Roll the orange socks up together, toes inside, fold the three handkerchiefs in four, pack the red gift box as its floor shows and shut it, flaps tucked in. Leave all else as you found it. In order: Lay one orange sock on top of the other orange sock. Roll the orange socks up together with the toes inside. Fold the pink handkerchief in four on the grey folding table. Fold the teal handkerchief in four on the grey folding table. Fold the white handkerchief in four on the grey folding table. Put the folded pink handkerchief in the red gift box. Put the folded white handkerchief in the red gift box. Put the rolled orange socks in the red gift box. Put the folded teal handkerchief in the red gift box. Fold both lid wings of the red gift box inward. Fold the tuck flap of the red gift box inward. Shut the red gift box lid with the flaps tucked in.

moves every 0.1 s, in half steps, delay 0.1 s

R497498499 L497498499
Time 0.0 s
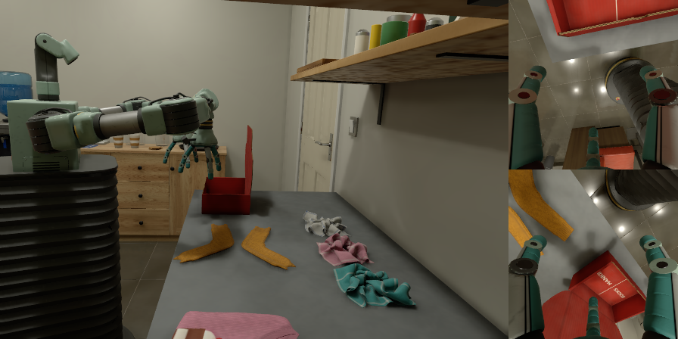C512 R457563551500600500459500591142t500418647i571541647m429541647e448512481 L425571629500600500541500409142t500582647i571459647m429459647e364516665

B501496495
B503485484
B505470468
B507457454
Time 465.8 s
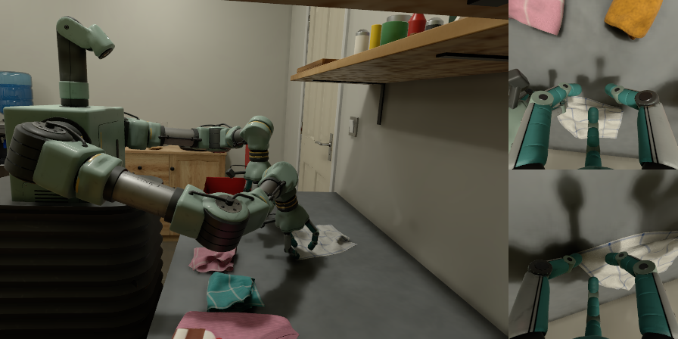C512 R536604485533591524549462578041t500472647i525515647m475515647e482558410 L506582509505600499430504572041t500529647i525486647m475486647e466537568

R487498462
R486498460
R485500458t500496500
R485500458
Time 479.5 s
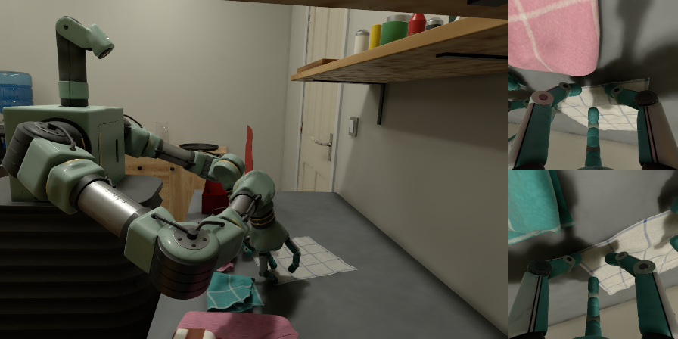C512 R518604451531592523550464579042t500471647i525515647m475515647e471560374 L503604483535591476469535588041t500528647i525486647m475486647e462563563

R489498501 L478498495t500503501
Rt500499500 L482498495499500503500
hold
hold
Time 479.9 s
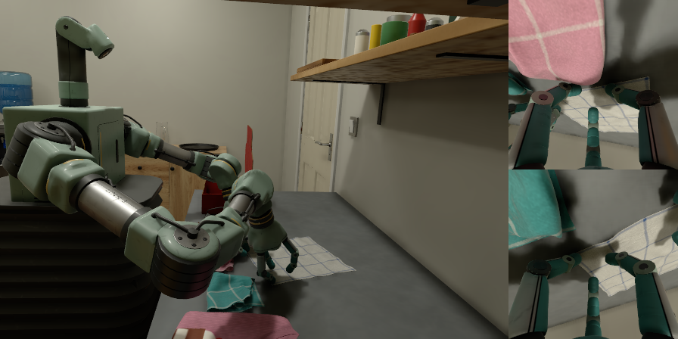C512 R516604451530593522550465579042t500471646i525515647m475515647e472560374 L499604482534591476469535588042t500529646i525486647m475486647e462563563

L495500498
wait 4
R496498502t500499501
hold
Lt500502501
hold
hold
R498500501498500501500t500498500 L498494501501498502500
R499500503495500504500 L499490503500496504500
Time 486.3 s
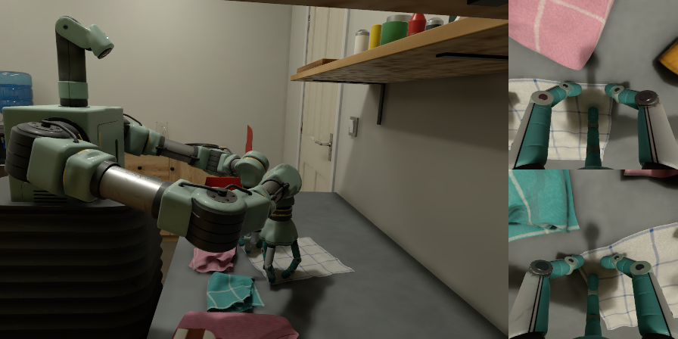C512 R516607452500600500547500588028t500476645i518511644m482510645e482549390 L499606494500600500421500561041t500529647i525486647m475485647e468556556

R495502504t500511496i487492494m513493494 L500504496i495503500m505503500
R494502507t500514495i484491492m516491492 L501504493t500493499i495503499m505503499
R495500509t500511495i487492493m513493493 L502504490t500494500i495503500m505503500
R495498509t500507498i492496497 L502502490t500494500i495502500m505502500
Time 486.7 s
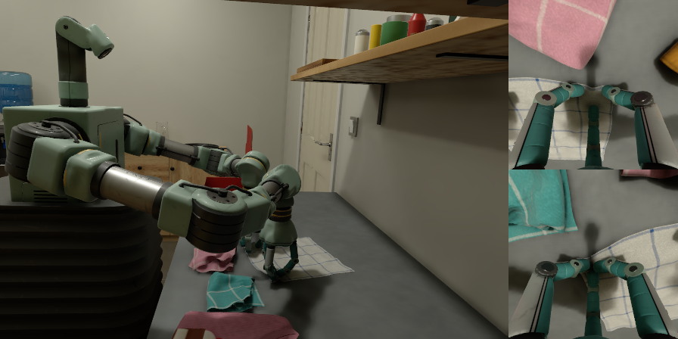C512 R516607452500600500547500588002t500488641i506504639m494503639e482550391 L500606493500600500421500561031t500523647i521489647m479489647e468556555

R495500509t500506499i494497498m507497498 L502502490t500494500i495502500m505502500
R495502509 L502502490t500500499i495502500m505502500
R495504509t500507497i492496496m508496496 L502502490i495502500m505502500
R494504510t500508497i491495496m509495495 L502502490i495502500m505502500
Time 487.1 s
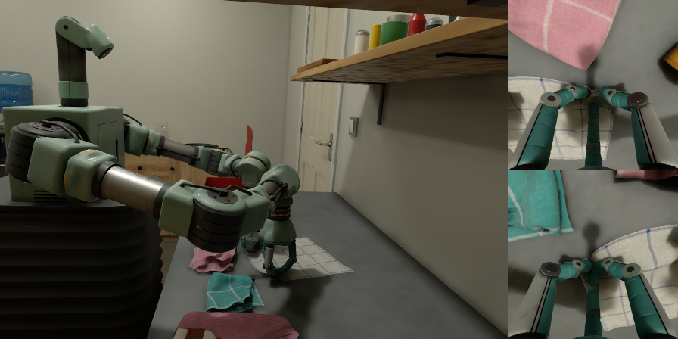C512 R516607454500600500547500588000t500489642i506503640m495503641e482550392 L500606492500600500421500561021t500518647i516491647m483491647e469556554

R494504510m510495495 L502502490t500501500i495502500m505502500
R494504510 L502504490i496502500m505502500
R493504508t500509496i490494495m510494494 L501504488i496502500m505502500
R493504508i490494494m511494493 L501504488i496502500m505501500
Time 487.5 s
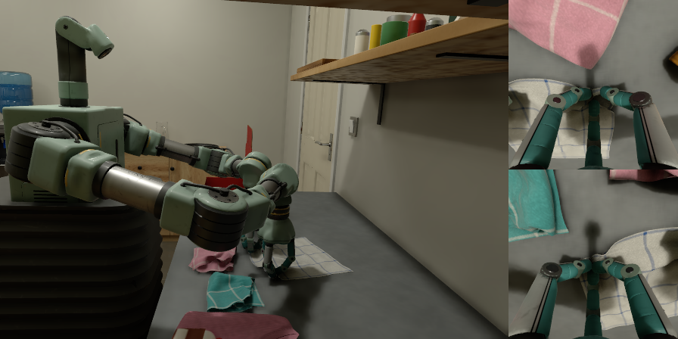C512 R515607455501600500547499588000t500489643i506503641m495503642e482550393 L501606491500600500421500561015t500521646i511494647m488495647e469556553

R493504508 L499502489i496502500m505501500
R493504508t500510496 L500502491i496502500m506501500
Li496502500
Rt500510495i489494493 L498504496i495501500m502498500
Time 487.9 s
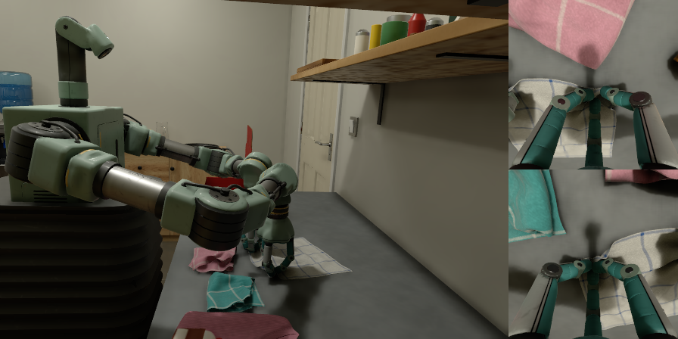C512 R515607456501600500547500588000t500490643i505503642m495503642e482550394 L502606489500600500421500561009t500521646i507497647m491498647e470556551

Ri489493493m512493493 Li494501499
R496504502t500510495 Lt500499500i496500499m505499499
Lt500493497i489504493m514503493
Ri488493493m512493492 Lt500487494i482508487m521507487
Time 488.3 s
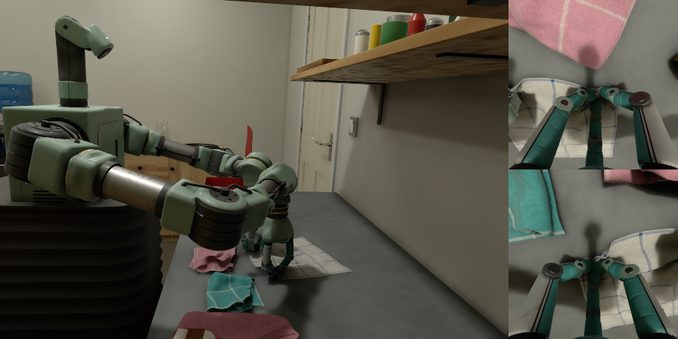C512 R515607456501600500547500588000t500490644i506504642m495503643e482550394 L502606489500600500421500561008t500520646i505499647m490499647e470556551

Lt500485493i478510484m525509484
hold
Rt500511494
Ri488493492
R496500500 L496500502
R496492497500502500500 L497492504500502500500
R497478493500504500500 L501480506
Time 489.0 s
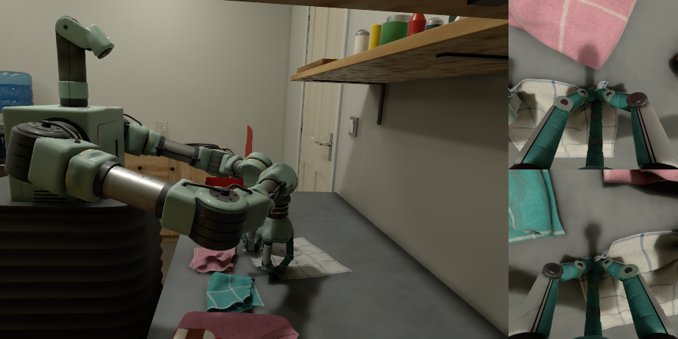C512 R514607457501600500547500588000t500490644i505503642m495503643e482550394 L502606489500600500421500561003t500514644i505500646m491501646e470556551

R497462488500506500500 L504464509500504500500
R496446486501508502500 L508448512500506500500
R494434487499510503500 L509436514500508500500
R494428492498510501500 L510432517500510500500
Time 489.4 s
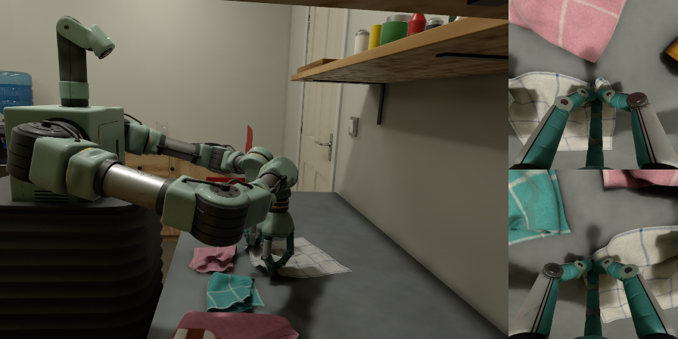C512 R514602455500600500550500587000t500490644i506503642m495502643e482547392 L503601490500600500422500563003t500514644i505500646m491501646e471553552

R491426495498510501500 L512428521500512500500
R488426497500510500500 L513426523500512500500
R486426498500510500500 L510426522500512500500
R483424497500508500500 L507424519500512500500
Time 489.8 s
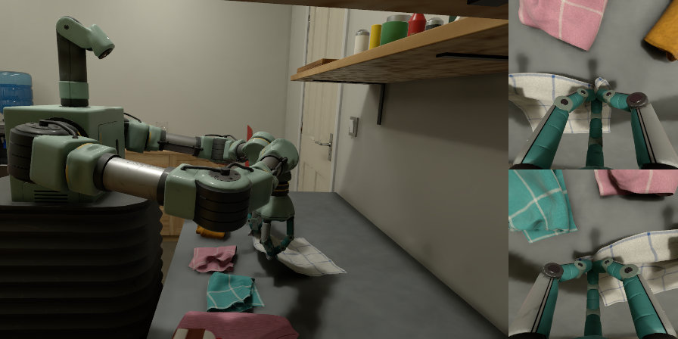C512 R513591454500600500555500584000t500490644i506503642m495502643e483541391 L505591493500600500426500568003t500514644i505500646m491501646e472545554

R481424498500508500500 L501424513500510500500
R479424497 L495424509500510500500
R477424498500506500500 L490424507500508500500
R476426496 L486424504500508500500
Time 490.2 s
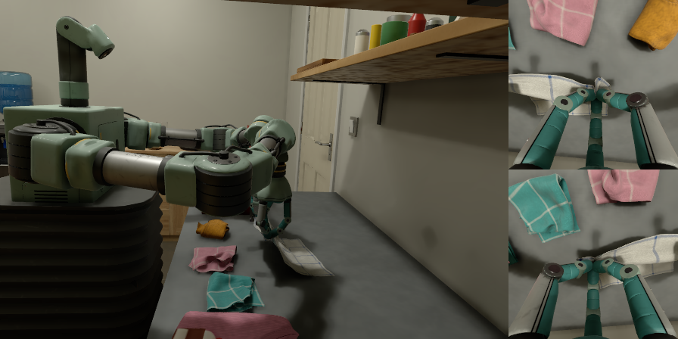C512 R511581454500600500558500582000t500490644i506504643m495503643e484534390 L506581495500600500430500571003t500514644i505500647m491501647e473536555

R474426497498506501500m513493491 L484424503500506500500
R473426495 L481426502500506500500
R473426495 L478426501500506500500
R471426496500504500500 L477426502502506499500
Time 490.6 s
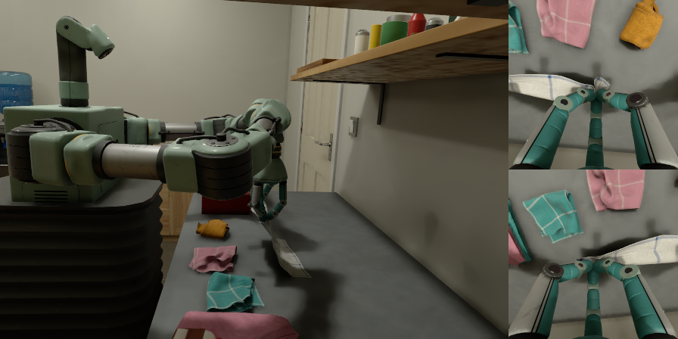C512 R507570454500600500560500580000t500491644i506504643m495503643e484526390 L504569495500600499433500574003t500514644i506500647m491501647e473528556

R470426497 L474426501502506499500
R467432496i487492491 L469432499
R462440494 L462442498
R459454493 L457454498
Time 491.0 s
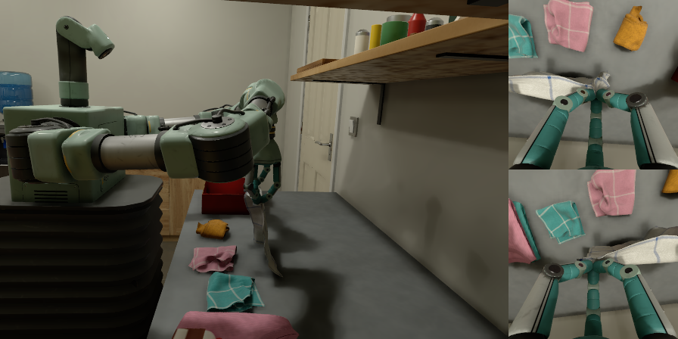C512 R503557454500600500561500579000t500491644i506504643m495503643e483519389 L500557495501600500436501576003t500513644i506500647m491501647e472520556

R460468495 L460468499501500502500
R467482496 L467480500
R479490497
hold
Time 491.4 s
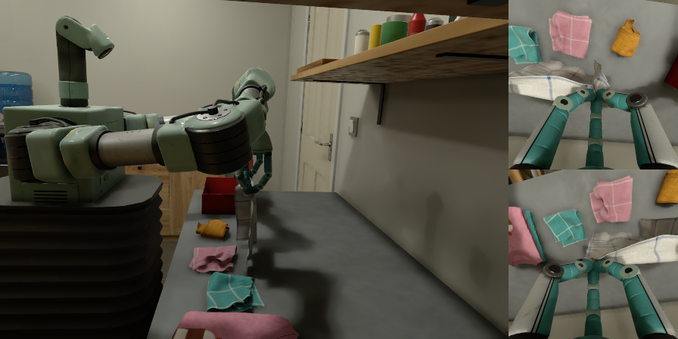C512 R497553453500600500561500579000t500491644i506504643m495503643e482515388 L494552495500600500436500577003t500513644i506500647m491501647e471516557

hold
hold
hold
hold
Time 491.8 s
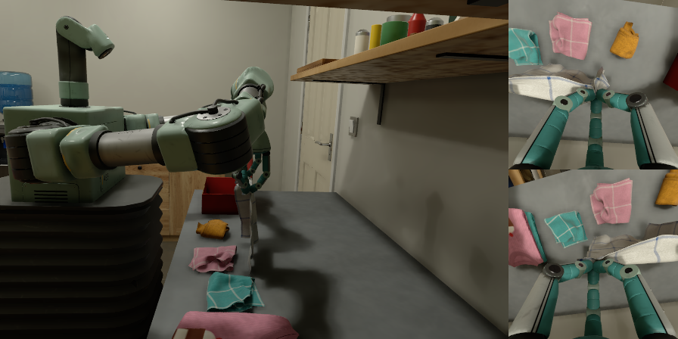C512 R496552453500600500561500579000t500491644i506504643m495503643e482515388 L493552495500600500436500577003t500513644i506500647m491501647e471516557

hold
hold
hold
hold
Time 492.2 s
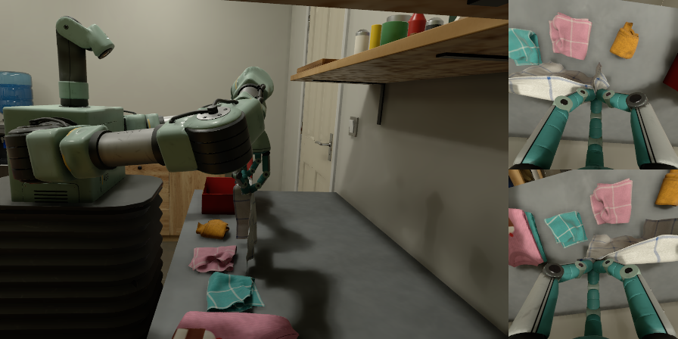C512 R496552453500600500561500579000t500491644i506504643m495503643e482515388 L493552495500600500436500577003t500513644i506500647m491501647e471516557

hold
hold
hold
hold
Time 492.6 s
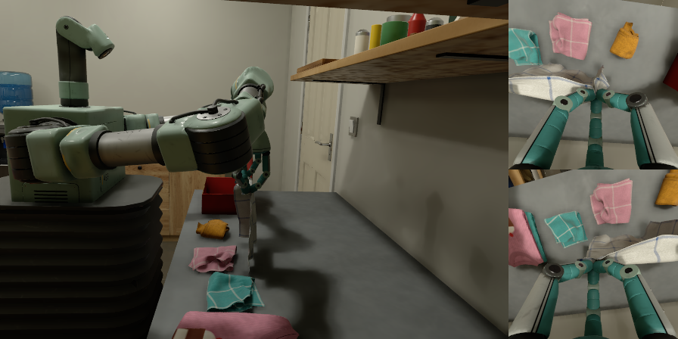C512 R496552453500600500561500579000t500491644i506504643m495503643e482515388 L493552495500600500436500577003t500513644i506500647m491501647e471516557

hold
hold
hold
R502508499 L503508501
